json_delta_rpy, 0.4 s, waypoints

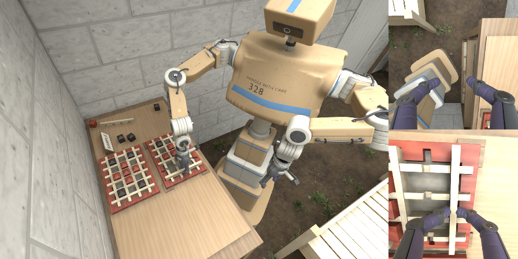R 441 -236 855, 0 2 -100, 50 86 2, 6, tips 0 -11 145, 0 11 146. L 367 144 977, 0 0 -100, 88 -47 0, 45, tips 0 31 146, 0 -31 146. Base. Camera 879 82 1718, -59 -35 -73, -53 85 1

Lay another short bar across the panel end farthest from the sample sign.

{"right": {"position": {"x": -0.3, "y": 0.0, "z": -10.4}, "rotation": {"roll": 0.0, "pitch": -0.1, "yaw": 0.0}, "grip": 0.00, "thumb": {"thumb_x": 0.0, "thumb_y": 17.6, "thumb_z": -9.1}, "index": {"index_x": 0.0, "index_y": -25.9, "index_z": -14.0}}, "left": {"position": {"x": -0.1, "y": 0.0, "z": 0.0}, "thumb": {"thumb_x": 0.0, "thumb_y": 0.1, "thumb_z": 0.0}, "index": {"index_x": 0.0, "index_y": -0.3, "index_z": -0.3}}}
